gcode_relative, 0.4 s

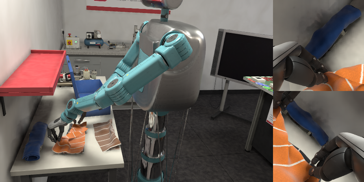R 452 -118 56, 22 0 -98, 98 -2 22, 7, tips 15 36 125, 21 57 126, 4 58 126. L 549 60 56, 0 0 -100, -99 15 0, 0, tips 16 -39 125, 24 -51 126, 3 -51 126. Base. Camera 405 1156 768, -21 -90 -37, -98 20 6

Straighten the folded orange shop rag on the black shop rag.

T1 G91 G1 X0.0 Y0.0 Z0.0 A0.0 B0.0 C0.0 S6.8
T2 G91 G1 X-2.2 Y0.4 Z21.3 A0.1 B-0.5 C0.0 S0.0
